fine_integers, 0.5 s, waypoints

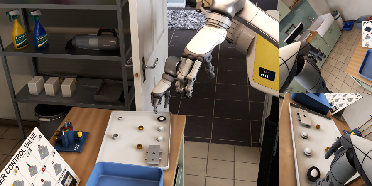R 172 -560 78, 3 0 -100, 100 -5 3, 36, tips 13 15 134, 17 87 135, 7 47 80, -11 44 72. L 652 6 626, 0 0 -100, -100 0 0, 104, tips 9 10 133, 25 -112 135, 7 -113 135, -11 -113 131. Base. Camera 1355 527 1096, -60 -63 -50, -70 71 -5
17204,-55984,7783,22560,21489,347,3627,1270,1474,13404,1670,8699,13531,676,4743,7974,-1068,4373,7151,65213,599,62613,22219,-22203,-46,10370,877,991,13309,2490,-11246,13485,652,-11255,13531,-1134,-11322,13129,0,0,0

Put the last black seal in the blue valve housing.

17186,-56114,2127,22498,21577,357,3689,1222,1391,13401,1672,8711,13532,678,4744,7983,-1070,4372,7159,65260,559,62596,22222,-22204,-61,10370,877,991,13309,2490,-11246,13484,652,-11255,13531,-1134,-11322,13129,-7,-3,0
